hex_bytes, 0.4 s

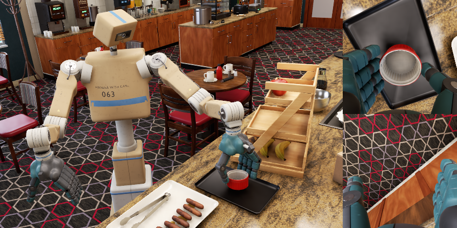R -529 808 1048, 0 100 0, 100 0 8, 156, tips 0 -96 181, 43 93 184, 14 93 184, -14 93 184, -43 93 184. L 218 780 1088, 7 99 -13, -89 0 -45, 80, tips 0 56 180, 43 -50 184, 14 -50 184, -14 -50 184, -43 -50 184. Camera 1915, -3 41 91, 100 6 0

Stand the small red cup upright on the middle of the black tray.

8008008008008008000008008008008008008008008008008008008008008008007E58048C480080080095A800800800800800800800800800800800800800800800
